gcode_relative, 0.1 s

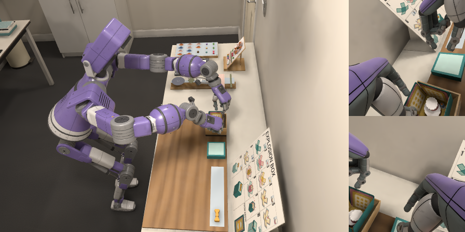R 658 -219 144, 5 28 -96, 99 -13 1, 12, tips 15 28 124, 15 66 125, 6 44 74, -10 40 66. L 691 -84 135, -11 -2 -99, -72 69 7, 12, tips 15 -27 124, 15 -66 126, 6 -44 74, -10 -40 67. Base. Camera 597 -1232 1269, -8 70 -71, 100 2 -10

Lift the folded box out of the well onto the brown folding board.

T1 G91 G1 X-3.3 Y8.3 Z-2.3 A2.0 B-0.8 C-3.6 S13.0
T2 G91 G1 X6.2 Y8.3 Z-0.6 A-0.8 B-2.8 C0.6 S12.5
